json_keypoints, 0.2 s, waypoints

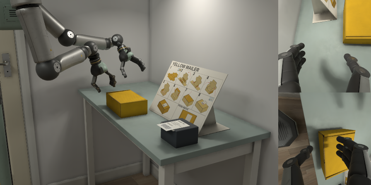R 474 10 124, 34 7 -94, 94 5 35, 65, tips 0 -42 145, 23 41 147, 0 41 147, -23 41 147. L 697 127 170, 26 -55 -79, -96 -4 -29, 109, tips 0 65 145, 23 -62 147, 0 -62 147, -23 -62 147. Base. Camera 4 -1523 526, 39 88 -27, 91 -40 0
{"right": {"points": [432.7, 1.5, 236.2, 433.9, 8.0, 109.1, 513.5, 11.9, 138.5], "thumb": [0.0, -42.1, 144.9], "index": [23.0, 40.6, 146.6], "middle": [0.0, 40.5, 146.7], "ring": [-23.0, 40.5, 146.9]}, "left": {"points": [666.0, 192.5, 264.9, 635.6, 124.0, 151.1, 759.2, 129.2, 188.2], "thumb": [0.0, 64.6, 144.6], "index": [23.0, -62.4, 147.2], "middle": [0.0, -62.3, 146.8], "ring": [-23.0, -62.2, 146.5]}, "base": [0.0, 0.0, 0.000]}

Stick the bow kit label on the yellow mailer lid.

{"right": {"points": [428.9, -35.4, 236.5, 436.8, -29.1, 109.9, 513.3, -25.3, 142.1], "thumb": [0.0, -41.2, 144.9], "index": [23.0, 39.6, 146.6], "middle": [0.0, 39.6, 146.7], "ring": [-23.0, 40.2, 147.0]}, "left": {"points": [654.0, 185.0, 262.4, 629.0, 125.0, 144.2, 743.9, 117.8, 187.7], "thumb": [0.0, 57.6, 146.6], "index": [23.0, -60.4, 147.2], "middle": [0.0, -59.3, 147.8], "ring": [-23.0, -58.2, 147.5]}}
